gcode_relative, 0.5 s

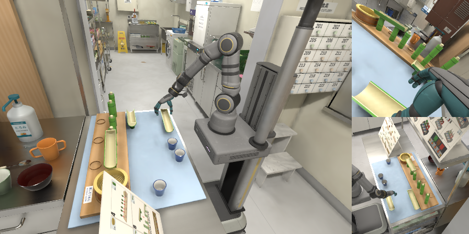R 341 -162 106, 2 16 -99, 100 -2 2, 66, tips 13 0 104, 18 78 105, 3 78 106. Base. Camera 534 706 651, -25 -81 -54, -97 25 6

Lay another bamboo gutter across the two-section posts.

G91 G1 X-7.5 Y-6.8 Z-3.7 A0.4 B-0.5 C0.1 S65.6
